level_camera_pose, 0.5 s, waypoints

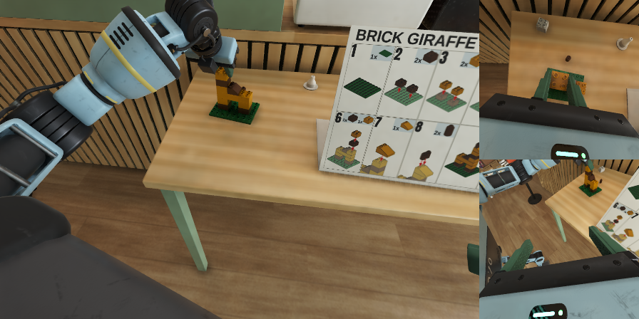R 204 161 94, -64 57 51, 63 1 78, 110. L -45 314 575, 19 80 56, 95 0 -32, 31. Base. Camera 436, 0 76 65, 100 0 0
R551540273436557551563501578110 L489578394519580556595500468031 B500500500

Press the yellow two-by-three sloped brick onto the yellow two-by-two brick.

R551540274 L489578394519580556595500468048
